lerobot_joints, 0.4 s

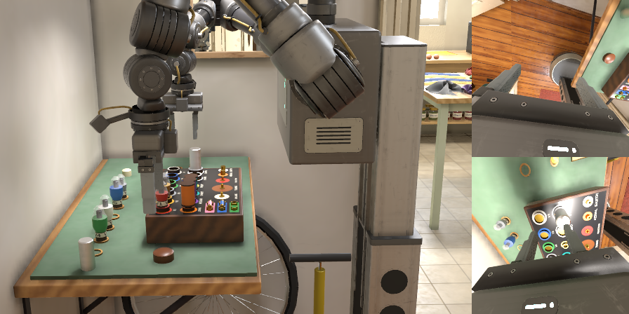R joints 118 54 -120 135 -73 6 -102, 386 -340 200, 0 1 -100, -100 0 0, 52. L joints 141 -14 137 134 37 19 162, 387 358 274, 0 0 -100, 0 -100 0, 110. Torso joints 801. Base. Camera 247 1381 644, 0 -96 -29, -100 1 -2
{"right_j1.pos": 117.7, "right_j2.pos": 53.9, "right_j3.pos": -120.4, "right_j4.pos": 135.1, "right_j5.pos": -73.1, "right_j6.pos": 6.0, "right_j7.pos": -102.2, "right_grip.pos": 47, "left_j1.pos": 141.0, "left_j2.pos": -13.6, "left_j3.pos": 136.6, "left_j4.pos": 133.6, "left_j5.pos": 36.6, "left_j6.pos": 18.5, "left_j7.pos": 162.1, "left_grip.pos": 100, "t1.pos": 801.3, "forward.pos": 0.0, "left.pos": 0.0, "turn_left.pos": 0.0}

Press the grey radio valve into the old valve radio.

{"right_j1.pos": 111.0, "right_j2.pos": 45.9, "right_j3.pos": -120.2, "right_j4.pos": 112.8, "right_j5.pos": -70.9, "right_j6.pos": 7.5, "right_j7.pos": -115.2, "right_grip.pos": 47, "left_j1.pos": 141.0, "left_j2.pos": -13.6, "left_j3.pos": 136.6, "left_j4.pos": 133.7, "left_j5.pos": 36.6, "left_j6.pos": 18.4, "left_j7.pos": 162.1, "left_grip.pos": 100, "t1.pos": 801.5, "forward.pos": -0.1, "left.pos": 0.0, "turn_left.pos": 0.0}
